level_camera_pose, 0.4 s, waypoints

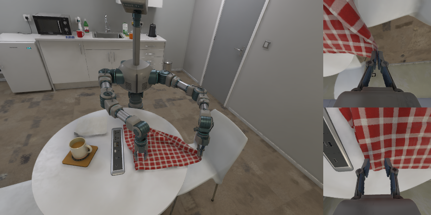R -47 764 564, 1 100 -4, 98 0 18, 40. L 311 756 612, 5 97 -23, 98 -1 17, 3. Base. Camera 1562, 6 57 82, 100 -10 0
R488691391501600496598500518040 L578689403505597477598499517003 B500500500

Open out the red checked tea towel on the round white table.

R508694388508595471597500526037 L572690402505597477598499517005
